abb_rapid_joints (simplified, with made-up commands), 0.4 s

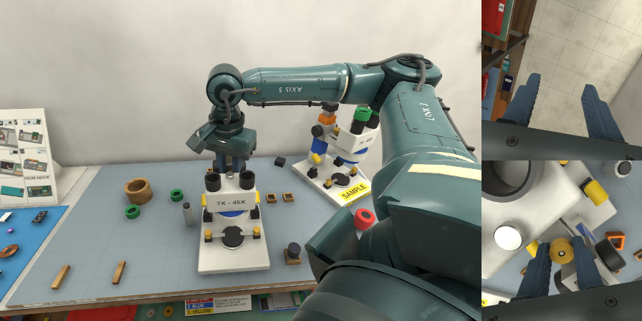R joints 110 67 -105 118 -83 90 116, 395 -292 1000, 2 -3 -100, 91 42 1, 24. L joints 122 70 -117 130 -80 85 117, 342 272 996, 1 0 -100, -87 50 -1, 47. Torso joints 390. Base. Head -42 38. Camera 94 -58 1331, 59 -53 -61, -67 -75 0
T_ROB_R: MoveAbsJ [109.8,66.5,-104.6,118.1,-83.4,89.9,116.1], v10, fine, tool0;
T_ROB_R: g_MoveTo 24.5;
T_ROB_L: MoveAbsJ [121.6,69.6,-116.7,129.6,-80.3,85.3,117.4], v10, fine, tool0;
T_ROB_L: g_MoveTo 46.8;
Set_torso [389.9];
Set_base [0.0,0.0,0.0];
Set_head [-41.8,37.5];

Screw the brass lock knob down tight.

T_ROB_R: MoveAbsJ [109.7,66.5,-104.6,118.0,-83.5,89.9,122.4], v10, fine, tool0;
T_ROB_R: g_MoveTo 17.5;
T_ROB_L: MoveAbsJ [121.6,69.5,-116.7,129.6,-80.3,85.2,117.5], v10, fine, tool0;
